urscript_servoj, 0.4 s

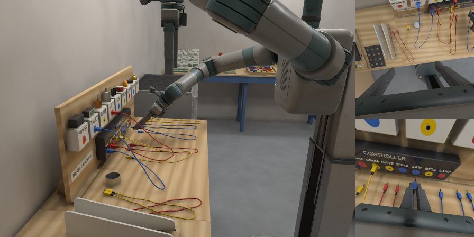R joints 69 43 -93 102 25 -61 80, 751 -236 84, 71 0 -71, 0 -100 0, 12. L joints 116 44 -88 107 -66 103 -114, 531 228 457, 0 0 -100, 0 -100 0, 128. Torso joints 785. Base. Camera 439 1114 583, 8 -95 -31, -100 -8 1
servoj([1.2102, 0.7478, -1.6313, 1.7791, 0.4402, -1.0581, 1.3927]) # right
rq_move(232) # right
servoj([2.0262, 0.7647, -1.5370, 1.8641, -1.1491, 1.8015, -1.9858]) # left
rq_move(0) # left
set_torso([0.785])
set_base([0.000, 0.000, 0.0000])

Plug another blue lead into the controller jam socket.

servoj([1.2351, 0.6932, -1.6361, 1.6422, 0.4902, -0.9865, 1.3405]) # right
rq_move(255) # right
servoj([2.0252, 0.7649, -1.5373, 1.8654, -1.1497, 1.8003, -1.9854]) # left
set_torso([0.786])
set_base([0.000, 0.000, -0.0003])
